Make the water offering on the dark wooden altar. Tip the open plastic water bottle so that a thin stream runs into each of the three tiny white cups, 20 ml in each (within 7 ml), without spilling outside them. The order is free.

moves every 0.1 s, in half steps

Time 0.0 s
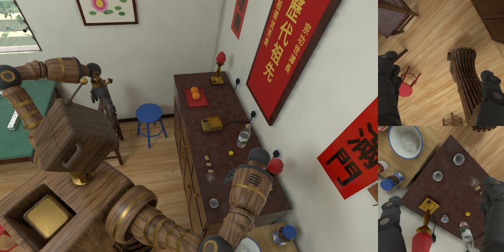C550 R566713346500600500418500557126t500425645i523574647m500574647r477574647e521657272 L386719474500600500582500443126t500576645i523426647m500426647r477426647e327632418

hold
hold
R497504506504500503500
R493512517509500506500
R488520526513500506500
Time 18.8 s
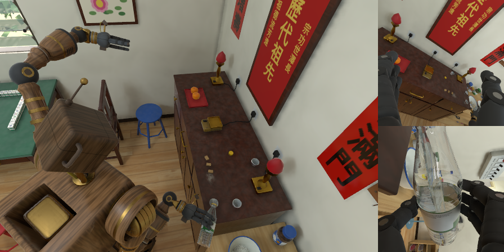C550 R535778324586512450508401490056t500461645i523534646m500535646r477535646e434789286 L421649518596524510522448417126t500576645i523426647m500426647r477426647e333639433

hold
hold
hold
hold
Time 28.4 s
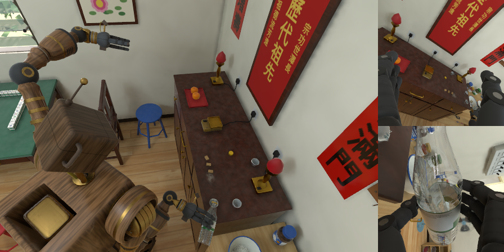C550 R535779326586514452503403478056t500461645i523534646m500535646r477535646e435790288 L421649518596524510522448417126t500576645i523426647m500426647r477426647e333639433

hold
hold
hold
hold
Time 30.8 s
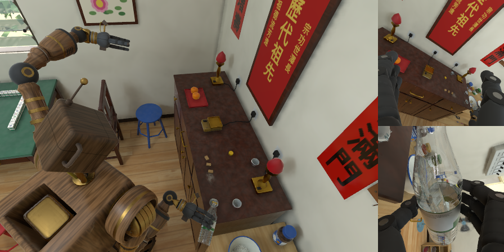C550 R535779326586514452503403478056t500461645i523534646m500535646r477535646e434790288 L421649518596524510522448417126t500576645i523426647m500426647r477426647e333639433

hold
R500498498496500501500
R498498498494500501500
R498496498491500503500
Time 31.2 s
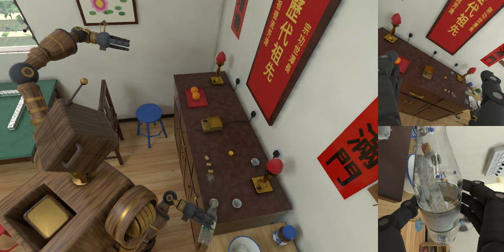C550 R535779326586513451504402480056t500461645i523534646m500535646r477535646e434790288 L421649518596524510522448417126t500576645i523426647m500426647r477426647e333639433

R499496496487500504500
R498496498487500504500
R498498498489500504500
R500498498491500503500
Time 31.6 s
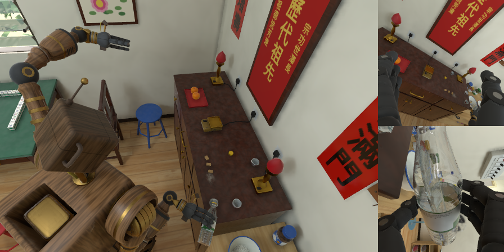C550 R535778326586512450507401488056t500461645i523534646m500535646r477535646e434790288 L421649518596524510522448417126t500576645i523426647m500426647r477426647e333639432

R498498498494500501500 L496498497
R498498500498500502500 L498498498
R500498500 L504500501
hold
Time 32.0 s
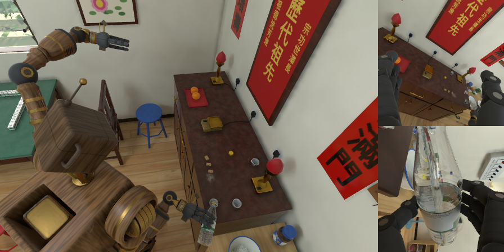C550 R535778326586511450508401491056t500461645i523534646m500535646r477535646e435790288 L421649518596524510522448417126t500576645i523426647m500426647r477426647e333639432

hold
hold
hold
hold
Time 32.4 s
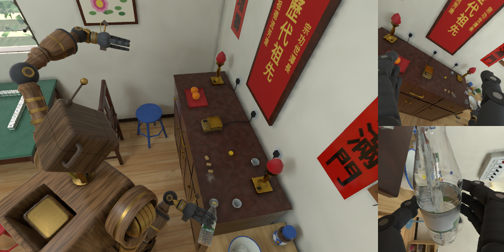C550 R535778325586512450508401491056t500461645i523534646m500535646r477535646e435790287 L421649518596524510522448417126t500576645i523426647m500426647r477426647e334639433

hold
hold
hold
R498498500504500499500
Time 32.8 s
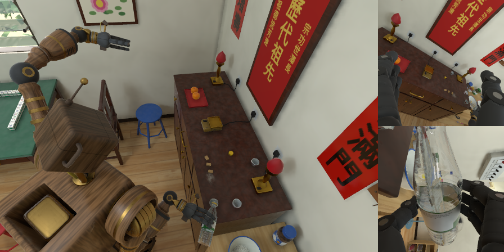C550 R535778325586512450508401491056t500461645i523534646m500535646r477535646e435790288 L421649518596524510522448417126t500576645i523426647m500426647r477426647e334639433

R498500502511500496500
R500500502513500494500
R502500502513500494500
R502500502511500496500
